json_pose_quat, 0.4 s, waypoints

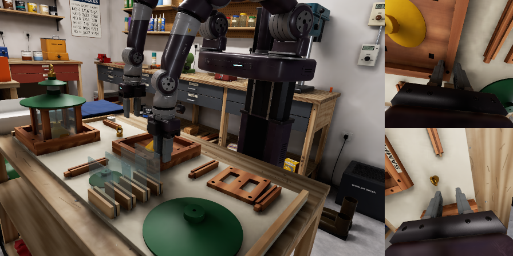R 423 -220 907, 1 -4 -100, -99 -11 -1, 34. L 459 94 858, 0 0 -100, -21 98 0, 27. Base. Camera 810 690 1175, -58 -75 -31, -80 59 7
{"right": {"position": [0.423, -0.220, 0.907], "rotation": [0.011, 0.743, -0.669, 0.016], "gripper": 0.034}, "left": {"position": [0.459, 0.094, 0.858], "rotation": [0.001, 0.105, -0.995, 0.001], "gripper": 0.027}, "base": [0.000, 0.000, 0.000]}

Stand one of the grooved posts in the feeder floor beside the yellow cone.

{"right": {"position": [0.444, -0.320, 0.894], "rotation": [0.125, 0.756, -0.621, 0.163]}, "left": {"position": [0.450, 0.118, 0.896], "rotation": [0.001, 0.071, -0.997, 0.000]}}
